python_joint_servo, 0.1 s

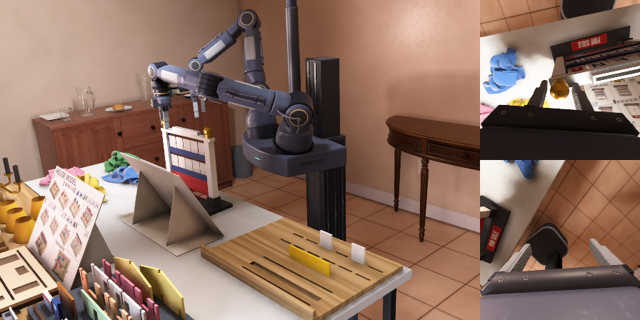R joints 3 -6 -30 120 -24 56 10, 269 -412 297, 0 0 -100, -52 -85 0, 110. L joints -24 78 63 47 110 -97 -111, 488 -188 312, 0 -1 -100, -4 100 -1, 46. Torso joints 587. Base. Camera 865 1778 737, -32 -90 -29, -93 35 -7
right.servo_j([0.061, -0.100, -0.520, 2.089, -0.413, 0.978, 0.174])
right.gripper.move(0.110)
left.servo_j([-0.427, 1.354, 1.095, 0.822, 1.920, -1.700, -1.943])
left.gripper.move(0.046)
torso.move(0.587)
base.move(0.000, 0.000, 0.000)

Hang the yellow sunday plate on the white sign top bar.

left.servo_j([-0.430, 1.350, 1.097, 0.821, 1.922, -1.704, -1.944])
